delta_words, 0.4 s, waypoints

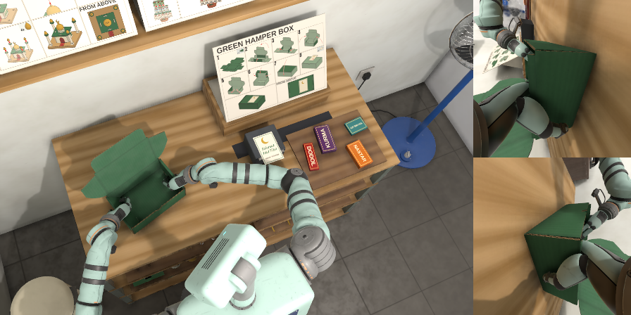R -142 1579 585, -35 77 53, -79 6 -61, 3, tips 9 30 103, 16 46 103, 2 46 104. L -322 1565 472, -42 77 49, -76 1 -65, 37, tips 13 -14 104, 17 -66 105, 3 -61 104. Base. Camera 1604, 5 92 39, 100 -6 0

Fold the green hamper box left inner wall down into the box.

R right 1 down 6 away 2 tipaway 1 ccw 1 tipleft 1 close 3t510536479i501482490m502488494 L left 2 down 6 tipaway 0 close 15t500491499i500508499m500506499 B500500500
